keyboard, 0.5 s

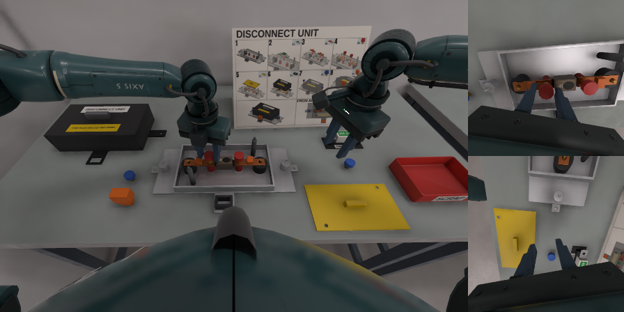R 242 343 319, 0 100 0, -33 0 95, 38. L -67 397 336, 0 100 0, 96 0 -29, 36. Base. Head 0 50. Camera 459, 0 77 64, 100 0 0

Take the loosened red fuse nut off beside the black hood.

L> e15 x20
